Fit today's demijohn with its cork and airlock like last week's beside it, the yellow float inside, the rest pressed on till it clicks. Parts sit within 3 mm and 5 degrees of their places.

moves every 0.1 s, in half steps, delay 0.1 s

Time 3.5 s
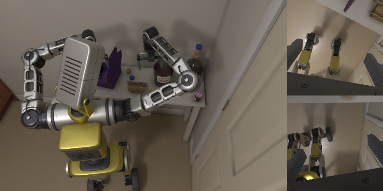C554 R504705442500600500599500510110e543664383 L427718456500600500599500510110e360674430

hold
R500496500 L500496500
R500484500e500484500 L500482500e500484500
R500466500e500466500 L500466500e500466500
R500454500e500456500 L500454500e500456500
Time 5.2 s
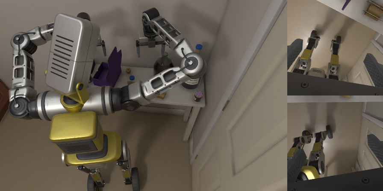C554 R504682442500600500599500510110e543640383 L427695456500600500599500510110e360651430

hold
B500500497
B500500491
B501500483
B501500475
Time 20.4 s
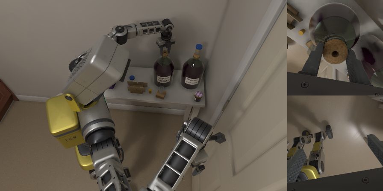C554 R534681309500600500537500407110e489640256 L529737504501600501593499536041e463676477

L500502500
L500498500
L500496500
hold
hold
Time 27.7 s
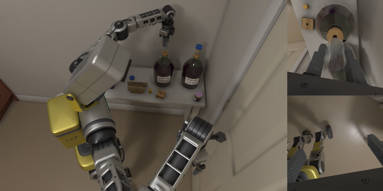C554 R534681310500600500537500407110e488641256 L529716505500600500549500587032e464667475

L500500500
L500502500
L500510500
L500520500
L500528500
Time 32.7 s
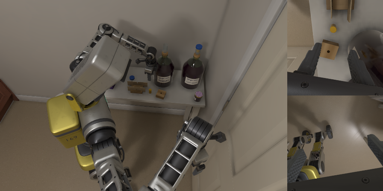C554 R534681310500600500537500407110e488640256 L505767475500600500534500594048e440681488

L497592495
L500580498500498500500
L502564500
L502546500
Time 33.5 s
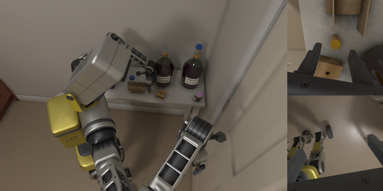C554 R534681310500600500537500407110e488641256 L505791474500600500533500595048e447693484

L500518502
L499536502
L498538500
L500528500
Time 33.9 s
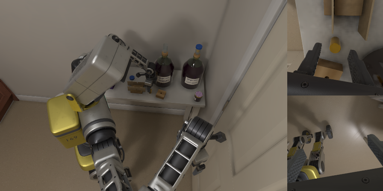C554 R534681310500600500537500407110e488641256 L505796475500600500532500595048e449696483

L501516498
hold
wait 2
L499498502500500500470
hold
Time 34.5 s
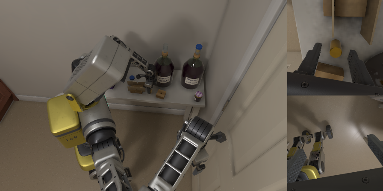C554 R534681310500600500537500407110e488641256 L505799474500600500533500595048e450698482

L500500500
hold
hold
hold
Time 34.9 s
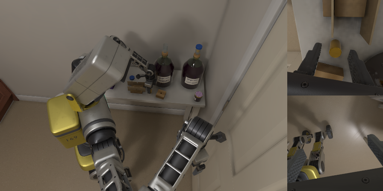C554 R534681310500600500537500407110e488641256 L505799475500600500533500595036e450698482

hold
hold
L500488500
L500468500
L501446498
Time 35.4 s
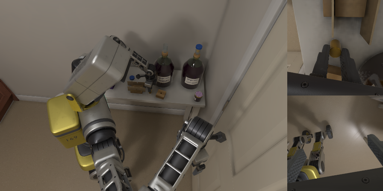C554 R534681310500600500537500407110e488641256 L504798475500600500533500595020e449697483

L504428493e487456513
L508414490500502500500
L509404488
L511400493498502500500
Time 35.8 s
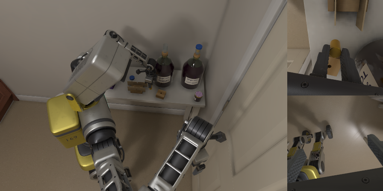C554 R534681310500600500537500407110e488640256 L506783473500600500533500594020e446689486

L515400503498502500500
L517402512
L520402522500504502500
L521404530e502464500
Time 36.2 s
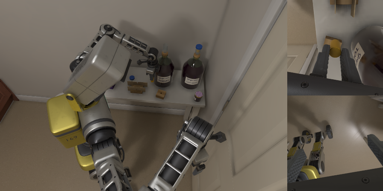C554 R534681310500600500537500407110e488640256 L509761474501600500534500594020e442680487

L522404534e501462498
L520404532e505466497
L519404526500500500500e503470495
L520400522e508462492
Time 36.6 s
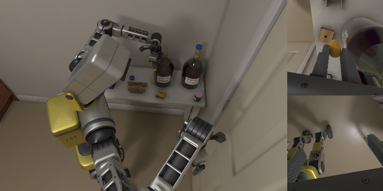C554 R534682310500600500537500407110e489640255 L513740480500600500536500593020e442673487

L519402520500498500500
L523404528
L529410536500498500500
L534424548
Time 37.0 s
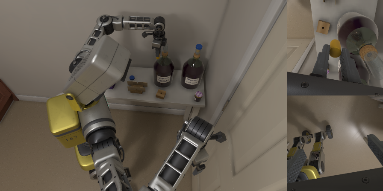C554 R534681310500600500537500407110e488640256 L517718486500600500535500594020e445665485

L541442560500498500500
L540462565502496500500
L536484559
L527504547
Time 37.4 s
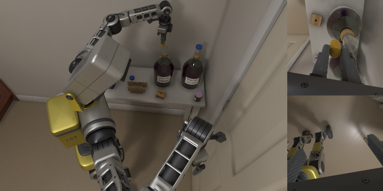C554 R534681310500600500537500407110e488640256 L525705498500600499533501594020e457661479

L515520529
L508522515
hold
hold
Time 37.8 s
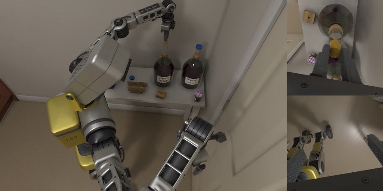C554 R534681310500600500537500407110e488640256 L529707504500600500533500594020e465663474

L500500500
hold
L500506500
L500512500
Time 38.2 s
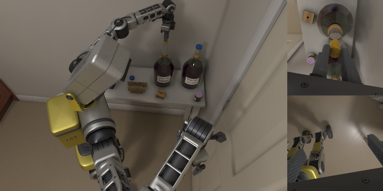C554 R534681310500600500537500407110e488640256 L530707505501600500533500594020e465663474

L498518500
L498522500
L500526500
L502526500
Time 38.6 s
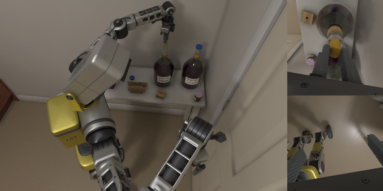C554 R534681310500600500537500407110e488640256 L529712505501600500533500594020e464665475

L500524500
L500524500
L500520500
hold
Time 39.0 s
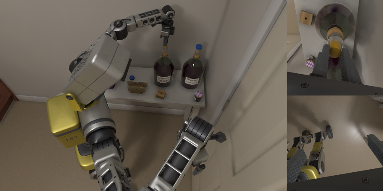C554 R534681310500600500537500407110e488640256 L529717504501600500533500594020e463667476

hold
hold
hold
L500500500498500500540
L500500500498500500540
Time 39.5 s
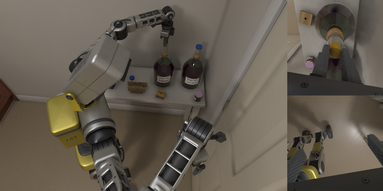C554 R534681310500600500537500407110e488640256 L529718505501600500533500594020e463668476

L500500500500500500533
hold
L496500501500498500500
L482496504500494502500
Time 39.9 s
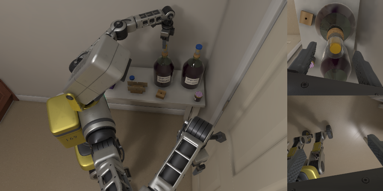C554 R534681310500600500537500407110e488640256 L529718505500600500533500595065e463668476

L467496510501488504500
L444512515501480504500
L426532519501472504500
L418550519501470504500
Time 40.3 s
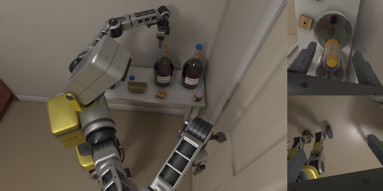C554 R534681309500600500537500407110e488640256 L520719507498600500521500598065e456667480

L418560517499472506500
L421568512499476506500e432518524
L426574507499478504500
L431578504499482504500
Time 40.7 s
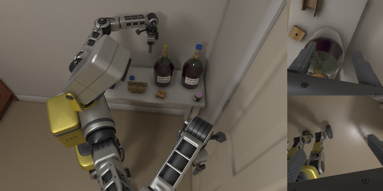C554 R534681310500600500537500407110e488640256 L503733510494600500501500600065e439671488

L435584505499484504500
L437584504499484506500
L437584504500484508500
L439586504500486508500
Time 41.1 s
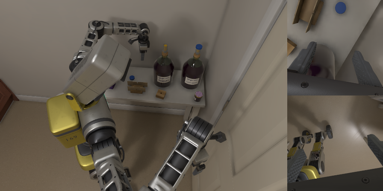C554 R534681310500600500537500407110e489640256 L488751511490600498488500599065e428677490

L441588502498492511500
L444590499497500515500
L448592498496506519500e524526496
L456592496497514521500e539526493
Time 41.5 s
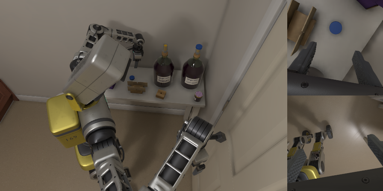C554 R534681310500600500537500407110e489640256 L475771511481598497484500599065e425683490

L464588496499520521500e545534490
L476580495500518516500
L487570497500512510500
L493554497501506504500
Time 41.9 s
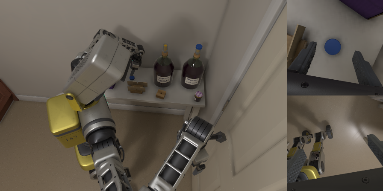C554 R534681310500600500537500407110e488640256 L469789510467594498496500600065e435691488

L498538499
L500518500
hold
L500500502
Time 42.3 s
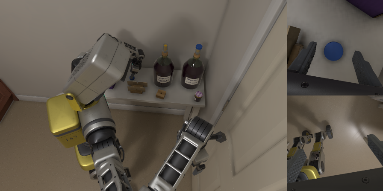C554 R534681310500600500537500407110e488640256 L468796510466594499498500600065e439696486

hold
L502500500
hold
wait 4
L502512500
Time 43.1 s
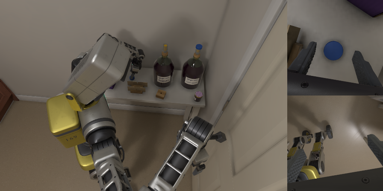C554 R534681310500600500537500407110e489640256 L468796510466594499498500600065e439696486

L502526500
L500532498
L498532500
L500526500
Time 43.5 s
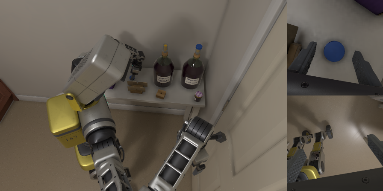C554 R534681310500600500537500407110e489640256 L468800510466594499498500600065e441699485

L500518500
L500510500
hold
hold
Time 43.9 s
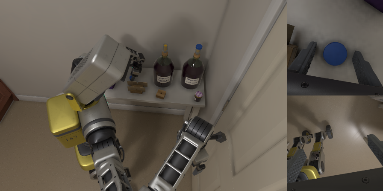C554 R534681310500600500537500407110e489640256 L468805510466594499498500600065e443703483

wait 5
L499500502500500500460
L499500502500500500460
L500500500500500500460
L500500498500500500490
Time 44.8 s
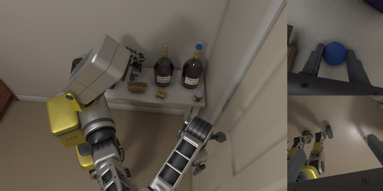C554 R534681310500600500537500407110e489640256 L468805510466594499498500600040e443703483

L500490500500500500490
L500470500500500500490
L502444500500500498500
L502422501499498494500
